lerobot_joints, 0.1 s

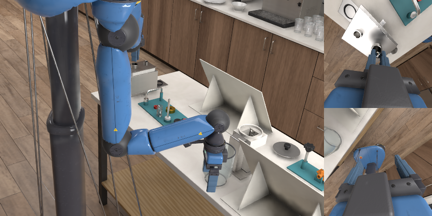R joints 0 -6 118 0 -113 0, 389 -214 193, 0 0 -100, 0 -100 0, 94. L joints 87 34 64 0 -99 -110, 108 768 199, 0 0 -100, -38 -92 0, 16. Torso joints 827. Base. Camera 151 -1296 1067, 5 87 -49, 100 -2 6
{"right_j1.pos": -0.2, "right_j2.pos": -5.5, "right_j3.pos": 118.4, "right_j4.pos": 0.1, "right_j5.pos": -112.7, "right_j6.pos": 0.1, "right_grip.pos": 100, "left_j1.pos": 87.2, "left_j2.pos": 34.2, "left_j3.pos": 64.4, "left_j4.pos": 0.2, "left_j5.pos": -98.8, "left_j6.pos": -109.6, "left_grip.pos": 17, "t1.pos": 827.2, "forward.pos": 0.0, "left.pos": 0.0, "turn_left.pos": 0.0}

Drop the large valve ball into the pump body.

{"right_j1.pos": -0.2, "right_j2.pos": -5.5, "right_j3.pos": 118.4, "right_j4.pos": 0.1, "right_j5.pos": -112.7, "right_j6.pos": 0.0, "right_grip.pos": 100, "left_j1.pos": 87.5, "left_j2.pos": 35.0, "left_j3.pos": 61.5, "left_j4.pos": 0.1, "left_j5.pos": -96.4, "left_j6.pos": -110.0, "left_grip.pos": 0, "t1.pos": 827.3, "forward.pos": 0.1, "left.pos": -0.1, "turn_left.pos": 0.0}
